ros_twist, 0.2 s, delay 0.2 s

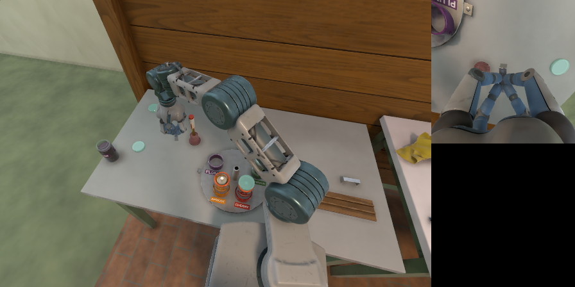R 480 465 110, 0 0 -100, 44 90 0, 11, tips 0 -16 156, 14 0 155, 0 14 155, -17 0 156. Base. Camera 10 179 758, 56 13 -82, 23 -97 0

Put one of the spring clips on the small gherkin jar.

twist: {linear: {x: -0.005, y: -0.041, z: 0.220}, angular: {x: 0.01, y: 0.01, z: 0.60}}
gripper: {position: 0.000}
thumb: {thumb_x: 0.000, thumb_y: 0.005, thumb_z: 0.000}
index: {index_x: -0.005, index_y: 0.000, index_z: 0.000}
middle: {middle_x: 0.000, middle_y: -0.005, middle_z: 0.000}
ring: {ring_x: 0.000, ring_y: 0.000, ring_z: 0.000}
cmd_vel: {linear: {x: 0.000, y: 0.000}, angular: {z: 0.00}}
